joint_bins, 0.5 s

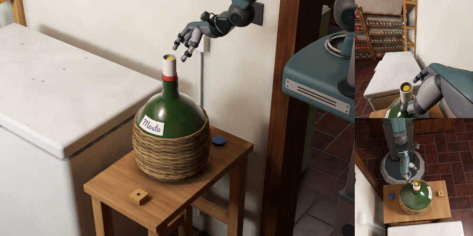R joints -13 33 137 -42 53, 533 150 1138, 29 56 -77, 89 -45 1, 40, tips 15 10 124, 15 85 126, 6 43 74. Torso joints 884. Camera -584 1272 1958, 59 -58 -56, -71 -70 -2

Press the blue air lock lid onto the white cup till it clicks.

161 175 128 86 120 114 128 128 128 128 128 128 128 128 128 128
